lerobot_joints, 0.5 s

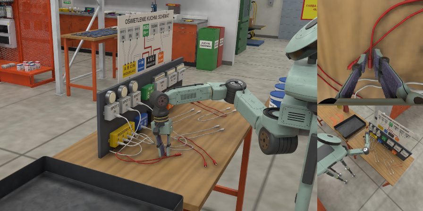R joints 53 104 -91 102 109 -92 133, 693 -15 23, -14 -2 -99, 99 9 -14, 18. Torso joints 577. Base. Camera 118 1287 729, 40 -86 -32, -90 -44 3
{"j1.pos": 53.0, "j2.pos": 103.8, "j3.pos": -90.8, "j4.pos": 102.1, "j5.pos": 108.9, "j6.pos": -92.5, "j7.pos": 133.3, "grip.pos": 15, "t1.pos": 576.7, "forward.pos": 0.0, "left.pos": 0.0, "turn_left.pos": 0.0}

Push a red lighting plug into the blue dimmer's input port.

{"j1.pos": 53.0, "j2.pos": 103.7, "j3.pos": -91.0, "j4.pos": 102.3, "j5.pos": 108.5, "j6.pos": -92.2, "j7.pos": 133.6, "grip.pos": 15, "t1.pos": 576.7, "forward.pos": 0.0, "left.pos": 0.0, "turn_left.pos": 0.0}
